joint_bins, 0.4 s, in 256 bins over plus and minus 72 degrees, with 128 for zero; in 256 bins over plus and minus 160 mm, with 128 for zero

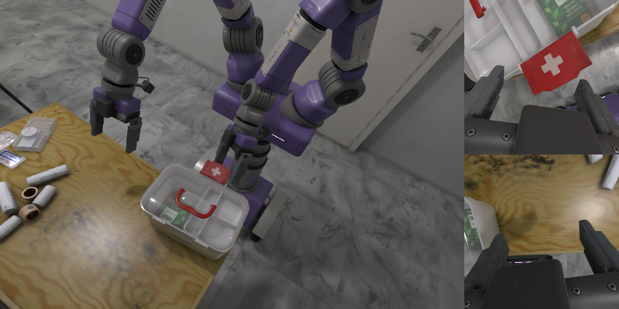R joints -8 30 -19 105 -11 25 -8, 528 -243 204, 34 4 -94, 11 -99 0, 94. L joints -48 40 -18 137 -109 25 99, 388 24 150, 49 6 -87, -53 -77 -35, 94. Torso joints 222. Camera 776 149 695, -62 -20 -76, -50 84 20

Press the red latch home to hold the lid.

128 128 128 128 128 128 128 255 115 133 131 120 155 129 116 255 128
